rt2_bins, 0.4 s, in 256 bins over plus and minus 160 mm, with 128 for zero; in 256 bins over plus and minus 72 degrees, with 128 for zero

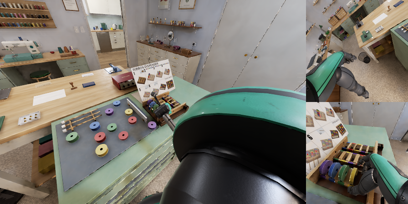R 407 -505 60, 58 -13 -81, -20 -98 1, 46, tips 15 4 125, 15 88 126, 6 43 74, -10 41 64, -21 39 60. L 396 452 455, 0 0 -100, -100 0 0, 96, tips 15 12 123, 21 -106 124, 4 -106 125, -13 -107 122, -28 -104 102. Base. Head -48 37. Camera 101 -64 563, 50 -59 -63, -74 -67 4

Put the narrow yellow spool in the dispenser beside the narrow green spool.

0 129 132 167 127 130 130 134 128 128 128 128 128 128 128 128 128 128 127 129 128 129 127 128 128 128 128 128 128 0 128 128 128 128 128 128 128 128 128 128 128 128 128 128 128 128 128 128 128 128
